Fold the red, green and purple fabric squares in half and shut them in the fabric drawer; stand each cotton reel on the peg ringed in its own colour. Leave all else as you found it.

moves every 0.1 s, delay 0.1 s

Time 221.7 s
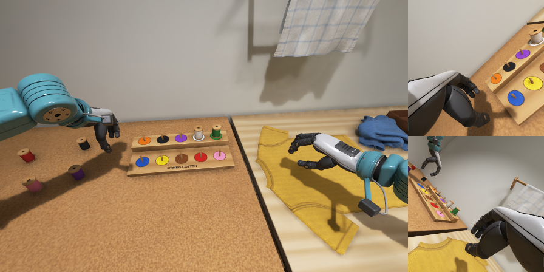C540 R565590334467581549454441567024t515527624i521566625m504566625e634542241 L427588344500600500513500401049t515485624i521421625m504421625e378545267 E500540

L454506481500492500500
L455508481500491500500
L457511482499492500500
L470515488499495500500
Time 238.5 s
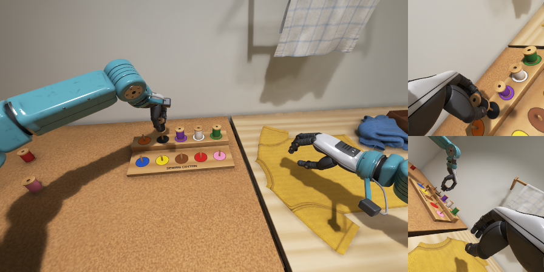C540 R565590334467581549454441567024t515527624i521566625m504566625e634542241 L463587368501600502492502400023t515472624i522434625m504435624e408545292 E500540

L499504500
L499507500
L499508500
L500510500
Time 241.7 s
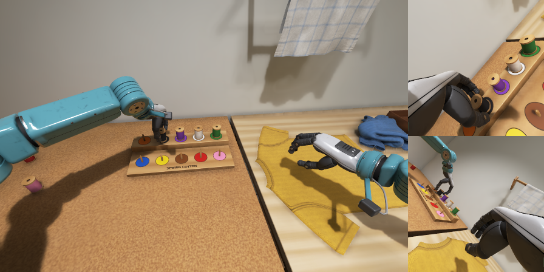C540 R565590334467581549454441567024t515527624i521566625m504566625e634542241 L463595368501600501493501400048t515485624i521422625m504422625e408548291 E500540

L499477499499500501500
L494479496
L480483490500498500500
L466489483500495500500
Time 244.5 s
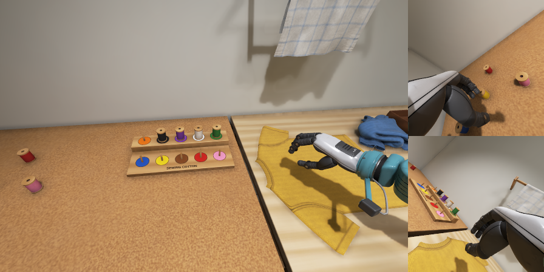C540 R565590334467581549454441567024t515527624i521566625m504566625e634542241 L345587305501600500541500409048t515485624i521422625m504422625e365538210 E500540

L456503474500495501500
L456503474500494501500
L456503475500494500500
L456504475500494500500
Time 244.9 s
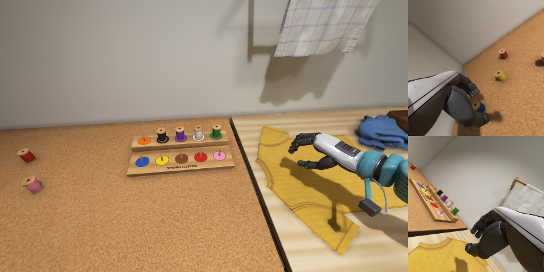C540 R565590334467581549454441567024t515527624i521566625m504566625e634542241 L326588293500600500548500412048t515485624i521422625m504422625e366537206 E500540

L455504474500495501500e500505500
L456503474500495501500e498507505
L456504475500494500500
L458507476499494500500
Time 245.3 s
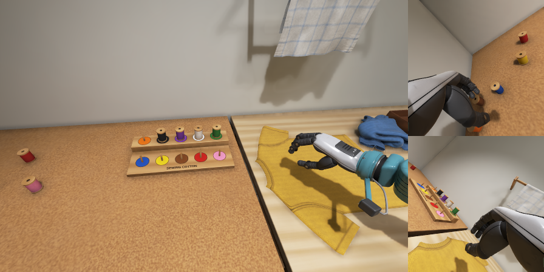C540 R565590334467581549454441567024t515527624i521566625m504566625e634542241 L307590282500600501554500416048t515485624i521422625m504422625e365539208 E500540

L469512482499496501500
L483517490500498501500
L492520496
L497521498
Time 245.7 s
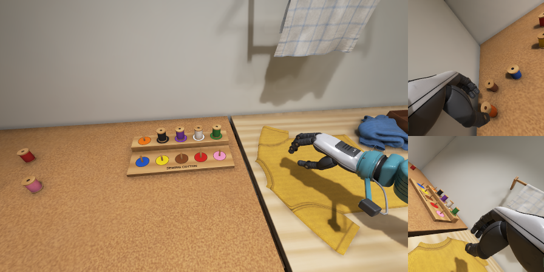C540 R565590334467581549454441567024t515527624i521566625m504566625e634542241 L296596276500600500558500419048t515485624i521422625m504422625e365541212 E500540

L500521500
L500519500
L500516500
L500511500
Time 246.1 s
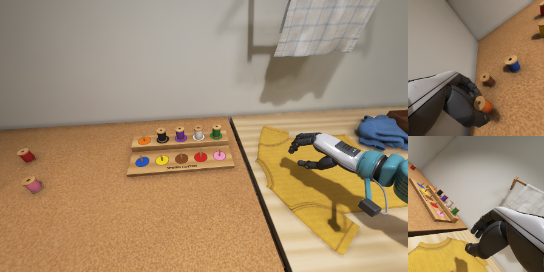C540 R565590334467581549454441567024t515527624i521566625m504566625e634542241 L295604276500600500559500419048t515485624i521422625m504422625e364542214 E500540

L500506500
hold
hold
hold
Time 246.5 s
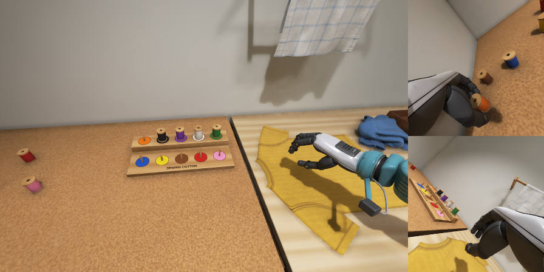C540 R565590334467581549454441567024t515527624i521566625m504566625e634542241 L295606275500600500559500419048t515485624i521422625m504422625e364542214 E500540

L502500500t500493500i500506500m500506500
Lt500488500i500511500m500512500
L502500500t500487500i500512500m500512500
Lt500492500i500508500
Lt500497499i500503499m501501499
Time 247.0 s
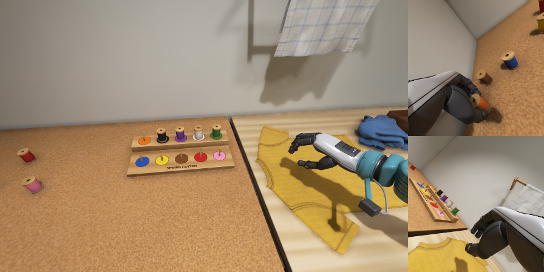C540 R565590334467581549454441567024t515527624i521566625m504566625e634542241 L296607276500600500559500419026t515474624i521432626m504433626e365542214 E500540

Lt501493498i499505499m501502499
Lt501488497i499507498m500504499
Lm500504499
Lt501488497i500508498m500505498
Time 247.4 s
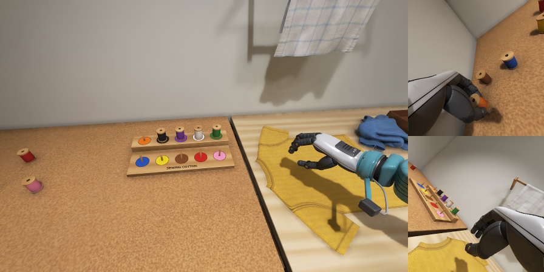C540 R565590334467581549454441567024t515527624i521566625m504566625e634542241 L296607275500600500559500419023t515472624i521434625m504434625e365542214 E500540

Li500509498m500505498
L500499500
L500494500
L500488500
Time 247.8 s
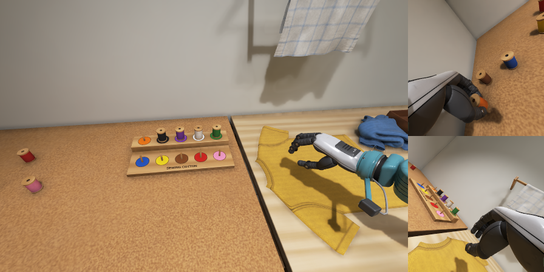C540 R565590334467581549454441567024t515527624i521566625m504566625e634542241 L296606275500600500559500419022t515472624i521435625m504434625e365542213 E500540

L500481500
L500475500
L501472500
L505473503
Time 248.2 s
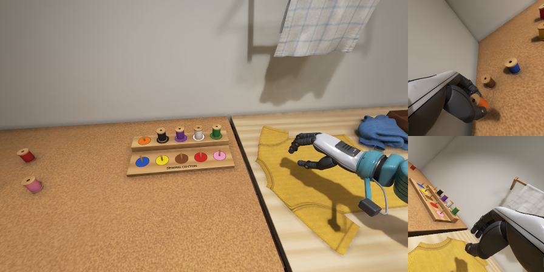C540 R565590334467581549454441567024t515527624i521566625m504566625e634542241 L296597276500600500559500419022t515472624i521435625m504434625e365540211 E500540

L517479511500502500500
L530485518500504500500
L539490523500504500500e502498488
L543494525500505500500
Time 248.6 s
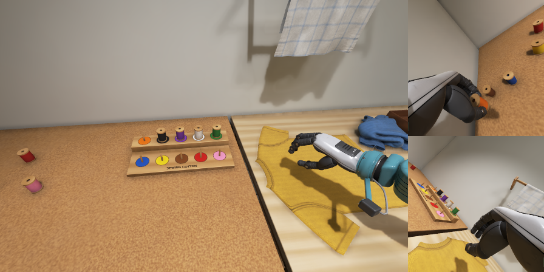C540 R565590334467581549454441567024t515527624i521566625m504566625e634542241 L305589281500600500556500417022t515472624i521435625m504434625e366538207 E500540

L543497526500505499500
L543497526500505499500
L544497526500505499500
L544496526500505499500
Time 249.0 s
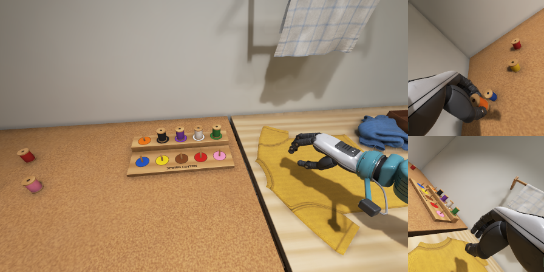C540 R565590334467581549454441567024t515527624i521566625m504566625e634542241 L324587292500600500550500413022t515472624i521435625m504434625e366537206 E500540

L544496526500505500500
L543496527500505500500
L543497526500505499500
L544497526500506499500
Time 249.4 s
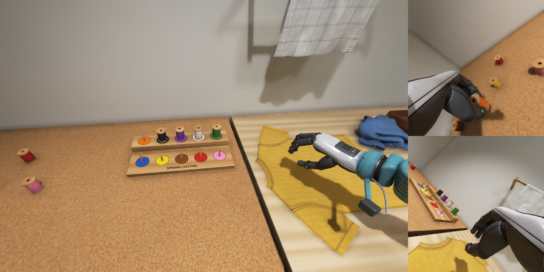C540 R565590334467581549454441567024t515527624i521566625m504566625e634542241 L342585303500600500543500410022t515472624i521435625m504434625e365537211 E500540

L544497526500506500500
L543496526500505500500
L543496526501505499500
L543497526501505499500
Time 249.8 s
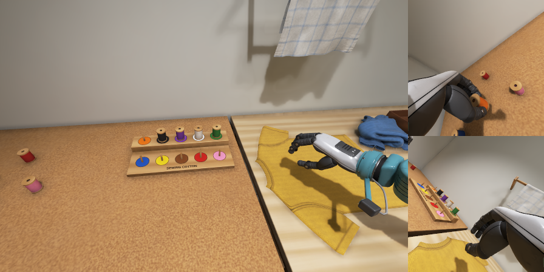C540 R565590334467581549454441567024t515527624i521566625m504566625e634542241 L361584315500600500536500407022t515472624i521435625m504434625e364538220 E500540

L544498526500505500500
L544499526500505500500
L543499526500505500500
L543499526500505500500
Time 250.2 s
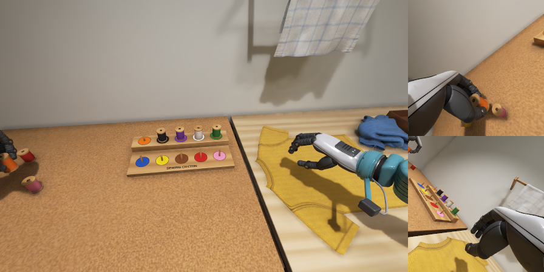C540 R565590334467581549454441567024t515527624i521566625m504566625e634542241 L380583326500600500529500404022t515472624i521435625m504434625e365541235 E500540

L544499526500505500500e508503537
L544499526501505500500e511501538
L543498526501505500500e513501537
L543500525500505499500
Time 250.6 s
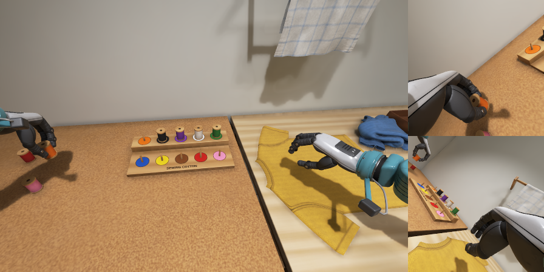C540 R565590334467581549454441567024t515527624i521566625m504566625e634542241 L399583337500600500522500402022t515472624i521435625m504434625e369542251 E500540

L543499525500505500500
L544499526501505500500
L544499526501505500500
L543499526500505500500
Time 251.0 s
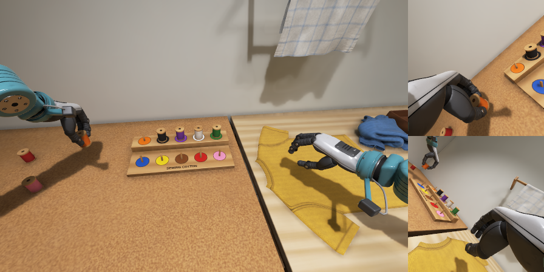C540 R565590334467581549454442567024t515527624i521566625m504566625e634542241 L418582348500600500515500401022t515472624i521435625m504434625e378544267 E500540

L543499526500505500500
L544499526501505500500e530498531
L544499526501505500500e532497529
L541501524501505500500e533498527
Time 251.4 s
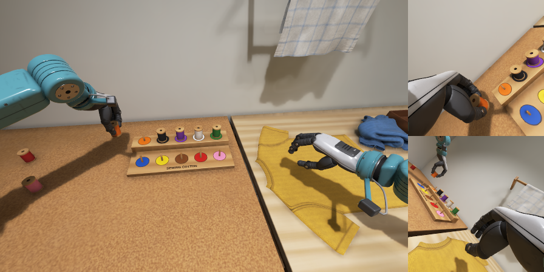C540 R565590334467581549454441567024t515527624i521566625m504566625e634542241 L436582359500600500507500400022t515472624i521435625m504434625e392543281 E500540

L530506517
L517511510501502500500
L507512504
L502510501500501499500
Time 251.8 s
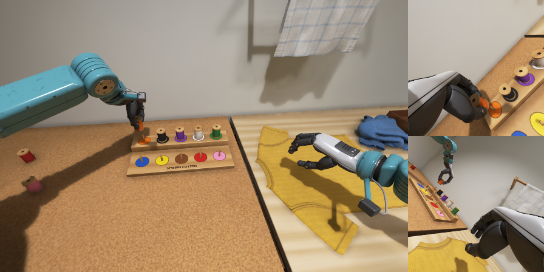C540 R565590334467581549454441567024t515527624i521566625m504566625e634542241 L447585366500600501503501400022t515472624i521435625m504434625e399545287 E500540

L500505500
hold
hold
L500502500
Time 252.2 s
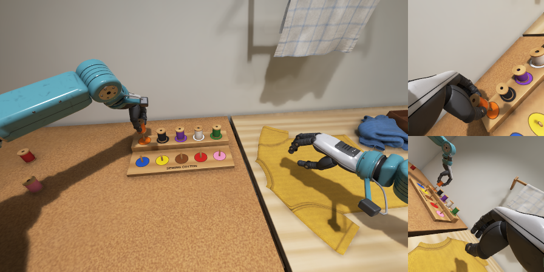C540 R565590334467581549454441567024t515527624i521566625m504566625e634542241 L448587366501600501502501400022t515472624i521435625m504434625e399546286 E500540

L501504500
L501507500
L501509500
L501510500
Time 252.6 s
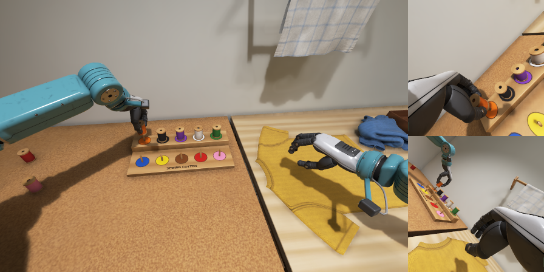C540 R565590334467581549454441567024t515527624i521566625m504566625e634542241 L448590366501600501502501400022t515472624i521435625m504434625e399547286 E500540

L500510500
L500510500
L500510500
L500510500
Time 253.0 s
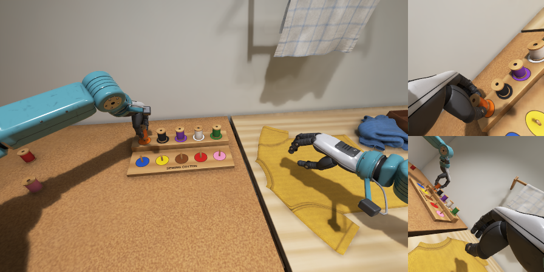C540 R565590334467581549454441567024t515527624i521566625m504566625e634542241 L448594366501600501502501400022t515472624i521435625m504434625e399549286 E500540

L500510499
L500508499
L500506500
hold
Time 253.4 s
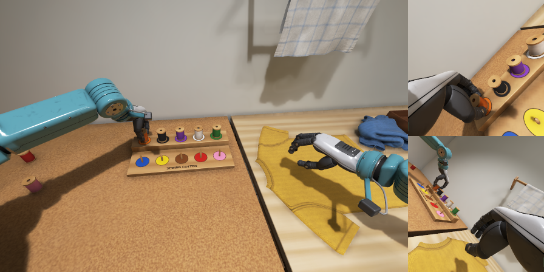C540 R565590334467581549454441567024t515527624i521566625m504566625e634542241 L448598366501600501502501400022t515472624i521435625m504434625e399551286 E500540

hold
hold
Lt500494499i500504499m500502500
Lt500500499i500501500m500501500
Lt500501500i500499500m500499500
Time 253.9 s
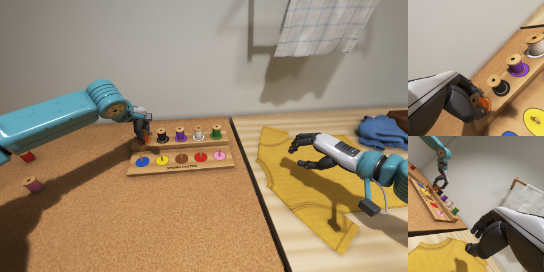C540 R565590334467581549454441567024t515527624i521566625m504566625e634542241 L448598366501600501502501400024t515473624i522434626m503433625e399551286 E500540

Lt500501500i500498500m500498500
Lt500502500i500498500m500497500
Lt500502500i500497500m500497500
Lt500508500i500491500m500492500
Lt500510501i500490500m500491500
hold
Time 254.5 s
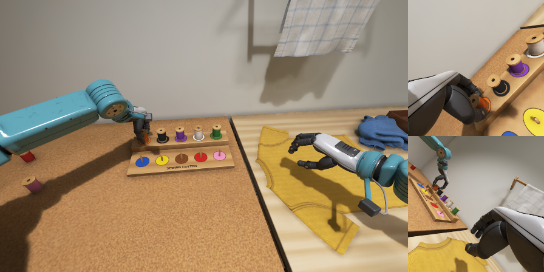C540 R565590334467581549454441567024t515527624i521566625m504566625e634542241 L448598366501600501502501400036t515478624i522427626m503427625e399551286 E500540

hold
Lt501502500m501499500
hold
Li499500500
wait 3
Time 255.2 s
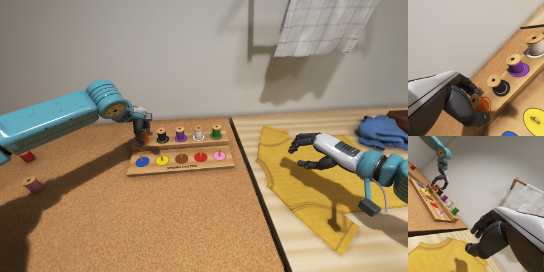C540 R565590334467581549454441567024t515527624i521566625m504566625e634542241 L448598366501600501502501400048t515485625i521422626m504422625e399551286 E500540

L500496500
L500491500
L500484500
L500480500500500501500
L499479499
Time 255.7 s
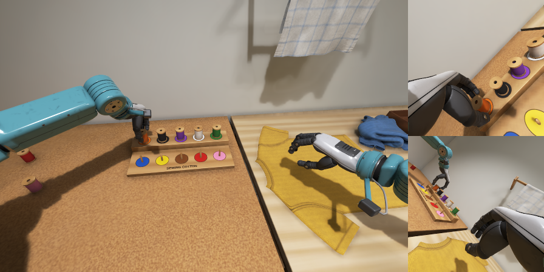C540 R565590334467581549454441567024t515527624i521566625m504566625e634542241 L448593366501600501502501400048t515485625i521422626m504422625e399548286 E500540

L496480497499499500500e497487500
L485483491499497500500
L473487484500495500500
L464493478500493500500
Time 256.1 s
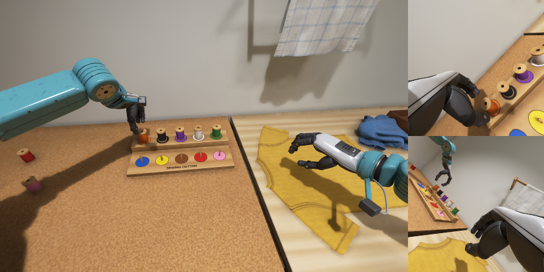C540 R565590334467581549454441567024t515527624i521566625m504566625e633542241 L443585363500600500505500400048t515485625i521422626m504422625e394544283 E500540

L460499475499492500500
L459501475499492500500
L458501475500493500500
L458502475500493500500
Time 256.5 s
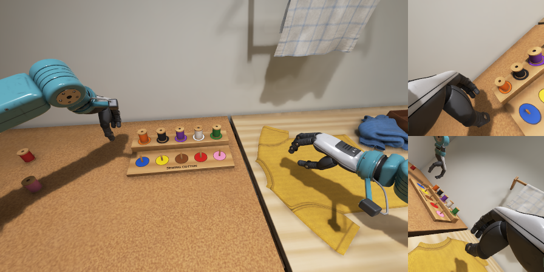C540 R565589334467581549454441567024t515527624i521566625m504566625e634542241 L426584353500600500517500401048t515485625i521422626m504422625e381545271 E500540

L458502475499492500500e477496468
L459503475499492500500e479495467
L459505475500493500500e481497466
L459507475500493500500e483498465
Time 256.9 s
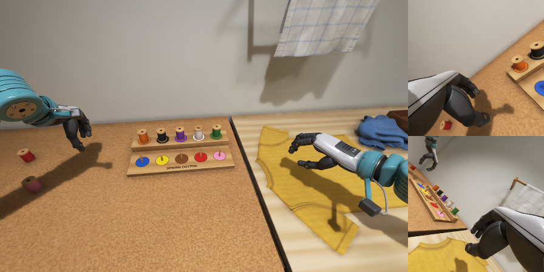C540 R565590334467581549454441567024t515527624i521566625m504566625e634542241 L409585342500600500528500404048t515485625i521422626m504422625e372543256 E500540

L459508475499492500500
L459507475499492500500
L459508475500492500500
L461510476500492500500
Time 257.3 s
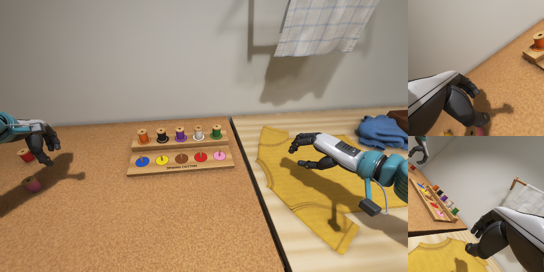C540 R565590334467581549454441567024t515527624i521566625m504566625e634542241 L391588331500600500538500408048t515485625i521422626m504422625e366542240 E500540

L465513479500493500500
L476516486499496500500
L488518493
L496519498
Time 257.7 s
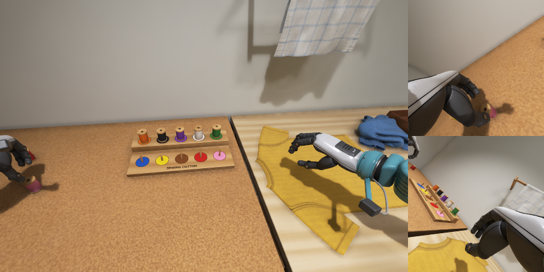C540 R565590334467581549454441567024t515527624i521566625m504566625e634542241 L378594323501600500546500411048t515485625i521422626m504422625e365542232 E500540

L499519500
L500519500
L500519500
L500515500
